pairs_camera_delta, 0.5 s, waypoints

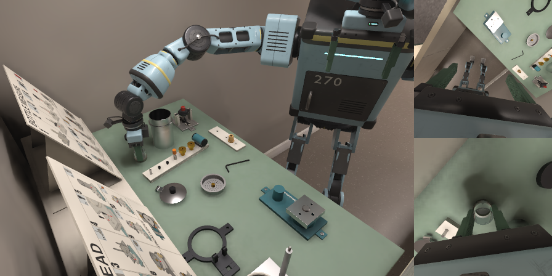R -245 56 992, 2 79 61, -20 -59 78, 39. L 350 -161 635, 2 79 61, -93 -21 31, 110. Camera 666, -3 -79 -61

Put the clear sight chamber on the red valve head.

R: position x=-8 y=-76 z=-25 rotation rx=+0.2 ry=-3.0 rz=-2.4 grip=-9
